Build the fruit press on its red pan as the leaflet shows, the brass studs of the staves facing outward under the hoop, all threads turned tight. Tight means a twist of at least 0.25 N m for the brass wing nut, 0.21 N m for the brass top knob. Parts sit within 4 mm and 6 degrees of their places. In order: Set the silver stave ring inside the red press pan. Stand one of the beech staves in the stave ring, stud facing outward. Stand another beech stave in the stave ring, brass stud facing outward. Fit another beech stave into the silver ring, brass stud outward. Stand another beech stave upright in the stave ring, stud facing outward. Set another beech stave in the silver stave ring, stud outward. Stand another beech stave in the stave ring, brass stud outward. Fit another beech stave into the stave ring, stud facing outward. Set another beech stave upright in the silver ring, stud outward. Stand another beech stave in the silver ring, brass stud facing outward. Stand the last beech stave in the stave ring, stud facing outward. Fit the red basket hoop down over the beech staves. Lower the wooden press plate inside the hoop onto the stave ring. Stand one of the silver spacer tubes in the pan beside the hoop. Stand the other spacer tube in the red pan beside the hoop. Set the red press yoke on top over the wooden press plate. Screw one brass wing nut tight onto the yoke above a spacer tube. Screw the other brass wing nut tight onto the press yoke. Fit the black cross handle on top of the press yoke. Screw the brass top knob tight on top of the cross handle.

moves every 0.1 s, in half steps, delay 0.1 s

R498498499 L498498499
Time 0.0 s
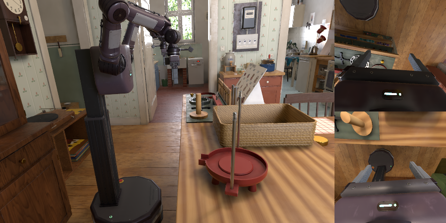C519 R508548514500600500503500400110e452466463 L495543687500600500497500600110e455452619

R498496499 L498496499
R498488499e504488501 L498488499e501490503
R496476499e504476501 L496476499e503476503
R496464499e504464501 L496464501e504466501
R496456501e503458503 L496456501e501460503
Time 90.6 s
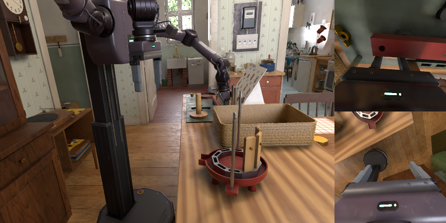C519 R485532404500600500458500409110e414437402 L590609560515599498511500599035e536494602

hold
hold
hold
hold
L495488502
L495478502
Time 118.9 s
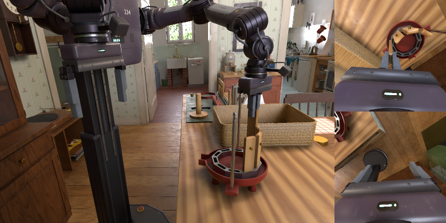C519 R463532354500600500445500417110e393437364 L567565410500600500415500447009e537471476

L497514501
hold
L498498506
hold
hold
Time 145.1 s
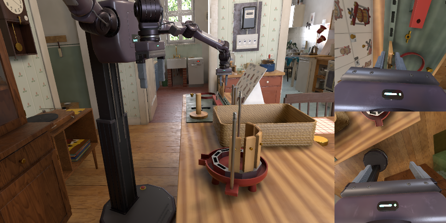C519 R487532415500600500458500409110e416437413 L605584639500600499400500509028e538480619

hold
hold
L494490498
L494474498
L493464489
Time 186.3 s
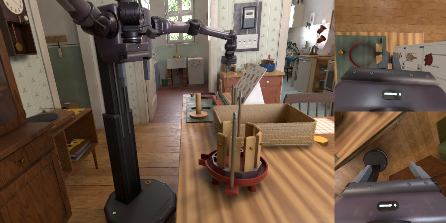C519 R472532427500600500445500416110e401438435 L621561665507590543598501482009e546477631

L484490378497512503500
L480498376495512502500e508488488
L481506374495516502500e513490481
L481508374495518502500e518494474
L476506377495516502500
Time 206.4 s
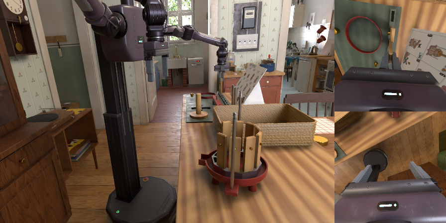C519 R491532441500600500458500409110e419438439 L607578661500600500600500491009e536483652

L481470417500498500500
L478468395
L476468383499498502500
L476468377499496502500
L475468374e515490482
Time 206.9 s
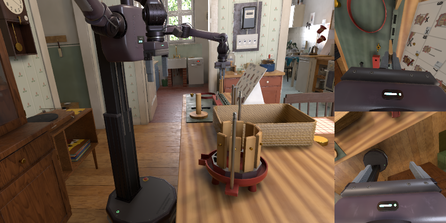C519 R491532441500600500458500409110e420438439 L601570633500600500600500494009e534480655

L475470374500498500500e527482471
L474470376e532472463
Re508498501 L473470378498496499500e536464453
L474468376e536458445
L473470378499494502500e539454431
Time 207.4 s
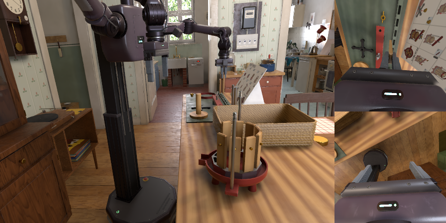C519 R491532441500600500458500409110e420438439 L595563601501600500600499496009e539474649

L473470380499490502500e538458422
L473470380500486500500e532466422
L466472380500482500500e528472421
L464476387500480500500e523482423
L464478398498482499500e517480423
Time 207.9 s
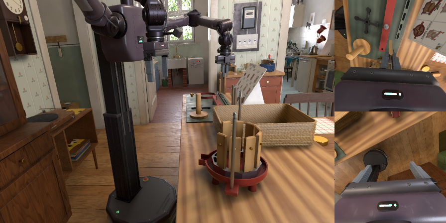C519 R491532441500600500458500409110e419438439 L587555568500600501600500508009e548464629

L469482421498486499500e511480434
L478486448500492500500e507488451
L489492473e504498470
L496498492e502498484
L499500502e500498494
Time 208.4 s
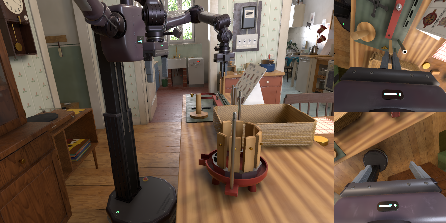C519 R490532441500600500458500409110e419438439 L581552551500600501599500517009e551459615

hold
hold
hold
hold
L500498506
hold
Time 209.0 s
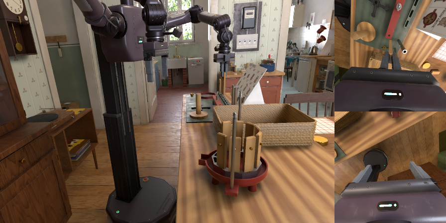C519 R490532441500600500458500409110e419438439 L581552551500600501599500517009e550459615

hold
hold
B501498497
B505491487
B512480471
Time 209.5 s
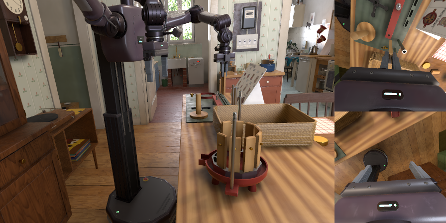C519 R490532440500600500457500410110e419438439 L581552550500600500599500516009e551459614

B518468456
B522459444
B524454436
B526451432
B525451433
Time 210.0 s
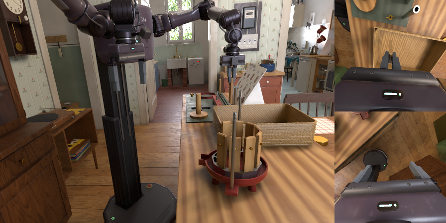C519 R465533408500600500440500420110e398438424 L577552497500600501600500496009e559459572

L495496513498498499500 B523455437
L497496514 B520462445
B516470457
B511480472
B505491487
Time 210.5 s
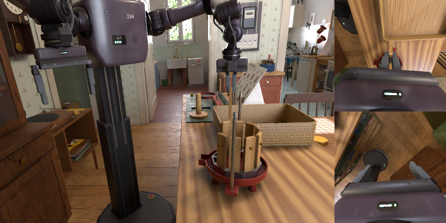C519 R432533382500600500425500434110e368438410 L559552446501600501597499476009e558459520

hold
hold
hold
hold
hold
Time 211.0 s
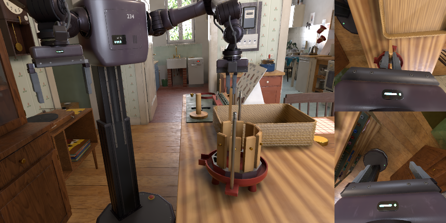C519 R431532383500600499424499435110e365438409 L560552445500600500597500475009e557459515

hold
hold
hold
hold
L488498498500498500500
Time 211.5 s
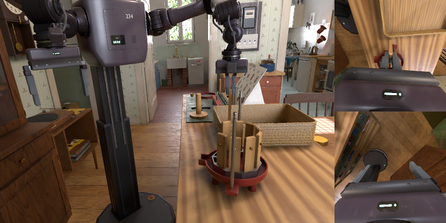C519 R430532381500600500424500435110e365438409 L559552443500600501597500475009e557459514

L471498481500496500500
L448500462500492500500
L430502447500486500500e475494440
L423508430500486500500e459492418
L426516414500488500500e449510404
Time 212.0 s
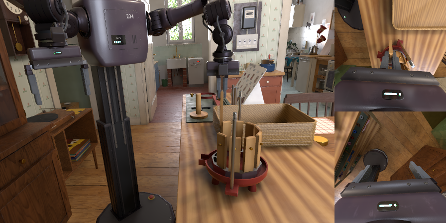C519 R430532381500600500424500435110e365438409 L546552434500600501599500483009e554459506

L443530403500490500500e439528398
L466540399498490499500
L485542410498492499500
L496540427498494499500
L501534456
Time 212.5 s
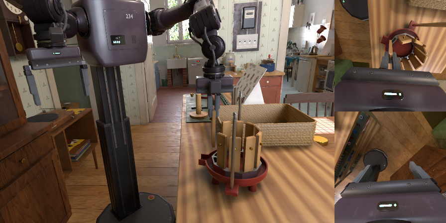C519 R430532381500600500424500435110e365438409 L535562407500600501600500492009e536466480

L502528482
L504514499
hold
hold
hold
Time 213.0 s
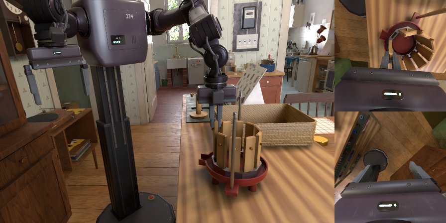C519 R430532381500600500424500435110e365438409 L535567403500600501600500493009e529473473

L500506500
L499512497
L500512500
L501510504
L500510506
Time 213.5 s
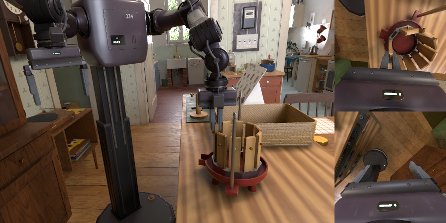C519 R430532381500600500424500435110e365438409 L535570401500600501600500493009e527475472

L500508506
L500504506
hold
hold
hold
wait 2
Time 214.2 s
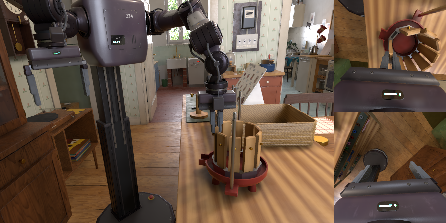C519 R430532381500600500424500435110e365438409 L535572401500600501600500493009e527476472

L499498508
hold
hold
L500508506
L500516506
